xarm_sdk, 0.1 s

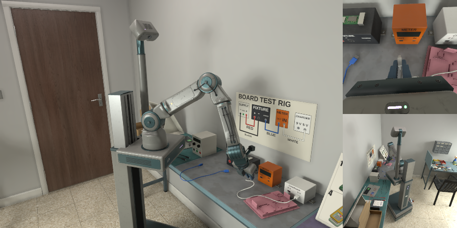R 591 33 66, 28 51 -81, 87 -49 -1, 11. Base. Camera 647 -1090 701, -39 89 -26, 92 39 -4
arm.set_servo_cartesian([591.2, 32.7, 66.2, -179.5, -35.5, 60.2])
arm.set_gripper_position(88)
base.move(0.0, 0.0, 0.0)

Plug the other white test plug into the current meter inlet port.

arm.set_servo_cartesian([624.2, 15.6, 61.3, -180.2, -35.5, 55.4])
arm.set_gripper_position(49)
base.move(-0.1, 0.0, 0.0)
